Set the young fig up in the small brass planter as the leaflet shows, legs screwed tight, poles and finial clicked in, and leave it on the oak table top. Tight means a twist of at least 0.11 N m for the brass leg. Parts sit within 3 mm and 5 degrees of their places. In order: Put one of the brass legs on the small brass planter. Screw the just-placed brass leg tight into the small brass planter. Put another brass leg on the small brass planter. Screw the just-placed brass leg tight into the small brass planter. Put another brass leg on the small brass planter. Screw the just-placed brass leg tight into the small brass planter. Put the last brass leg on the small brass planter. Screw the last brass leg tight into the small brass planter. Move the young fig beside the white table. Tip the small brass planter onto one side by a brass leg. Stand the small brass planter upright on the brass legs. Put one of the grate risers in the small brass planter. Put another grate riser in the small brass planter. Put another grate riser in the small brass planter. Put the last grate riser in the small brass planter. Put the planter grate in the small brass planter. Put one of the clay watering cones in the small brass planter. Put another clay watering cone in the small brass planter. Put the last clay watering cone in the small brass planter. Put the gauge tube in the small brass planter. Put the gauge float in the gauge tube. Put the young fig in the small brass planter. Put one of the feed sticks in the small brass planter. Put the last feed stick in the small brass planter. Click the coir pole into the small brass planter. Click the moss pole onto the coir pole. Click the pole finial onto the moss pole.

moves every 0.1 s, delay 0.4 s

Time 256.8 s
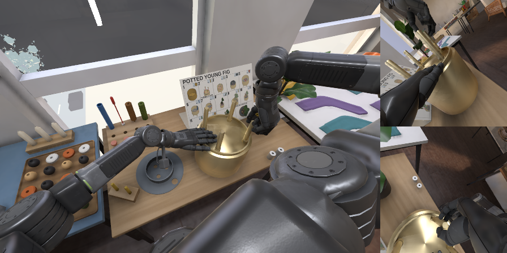C549 R553600344470591530563542435016t516534623i523564624m506567625r490540564l479539558e610533303 L502636338527595511410530468030t555396575i527356597m504347602r482355597l460376584e421587265 E462548

R495500502501556500500t502513496i499494498l501501498 Ll500501502
R495500503501556500500t502514495i499493498m499489496r500501499 Ll500501500
R496500503501556500500t502515495m500488496 Lt494497499
R496500504501556501500t501515495i499492498e502496493 Li501499497l499500499
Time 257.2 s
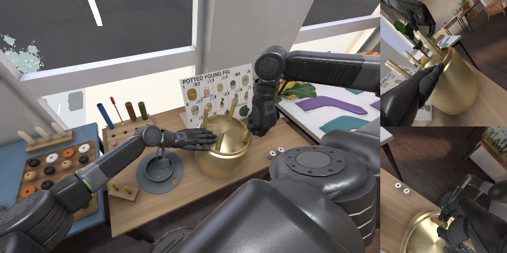C549 R553599344492591541517541411014t515534623i523562625m506566625r490540561l478540555e609533304 L502636338527595512410530468029t555396575i526357598m504347603r482356598l460377585e421587266 E462548

R497500504501556500500t501516494i499491497m500487495e504497491 Li501499497m504518516l499500500
R498500505501556500500t501517494r500501499 Lt493498500i500500498
R498500505501556500500t501518493i498490497m499486495 Lt492498500i500498496
R499500505501555500500t501519493 Lt493498500i500498495l501500501
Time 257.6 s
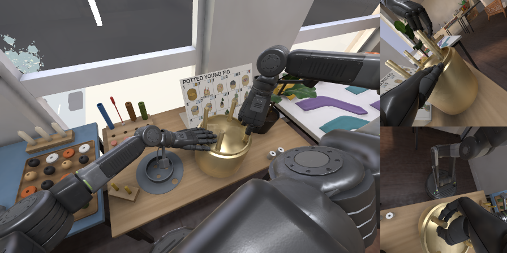C549 R553599343524591534449542425014t516535623i524562625m506566626r490541560l479541554e610532303 L502636338528595511410530467029t555396574i527356597m504346602r482355597l460378585e421587265 E462548

R499500505501556499500t501520492m499485494l500500499 Lt494498500i501498495
R500500505501556499500t501522491i498489496r500500499 Li501496493
R501500505501555499500 Li501497493m503519516l500500499
R501500505501556499500t502524490i498488496m500484493 Lt494498501i500497495l500501500
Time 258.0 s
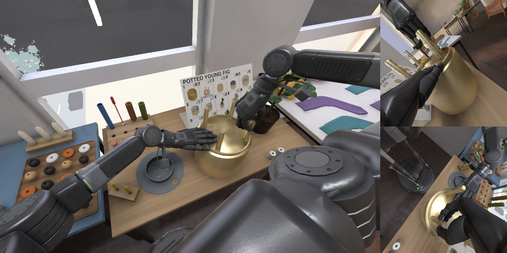C549 R553600343541591507410541484013t516535623i524561625m506565626r490542559l479541554e611529299 L502636338528596511410530467030t555396574i527356596m504346602r483355597l460377585e421587266 E462548

R502500504500556499500e499489492 Li499502502
R502500503500555499500t502526489r499501499l500501499 Lt495499501i499503504l500501501
R502500502500556499500t502527488i497487495m499483493 Lt494498501i500504505
R502500502500556499500t502528487m499483492r500501498 Lt495499501i500502503m503520517
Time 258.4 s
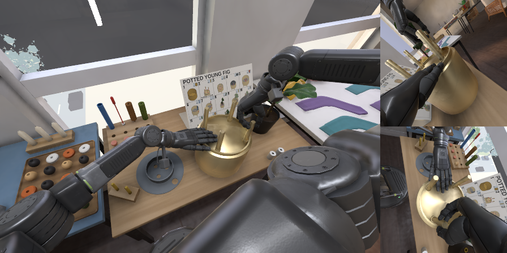C549 R553600343534591476426542553013t516535623i524561625m506565625r490542558l479541553e611523295 L502636338527596511410529467031t555396574i528353591m504346601r483355597l461377584e422587265 E462548

R503500501499556499500t501525489i498489496m500484493l500500499 Lr499501501l499501501
R503500501499555499500t502528487i498487495m500483492e498496503 Lm503520518
R502500500499555500500t502530486i498486495m500482492 Lt494498501l499501501
R501500499499555500500 Lt495499501l500501502
